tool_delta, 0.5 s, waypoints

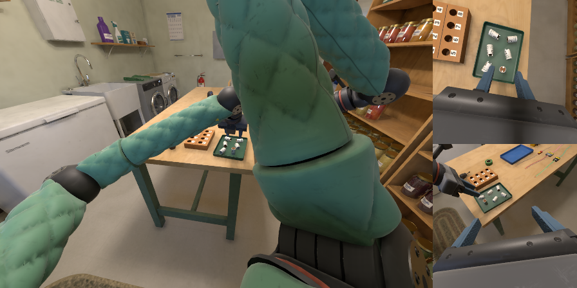R 303 201 507, -55 59 59, 67 -12 74, 110. L 76 304 556, 15 85 51, 96 0 -28, 44. Camera 429, 0 54 84, 100 1 0

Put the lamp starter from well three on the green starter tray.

R500500500500500500500 L508500456500500500500
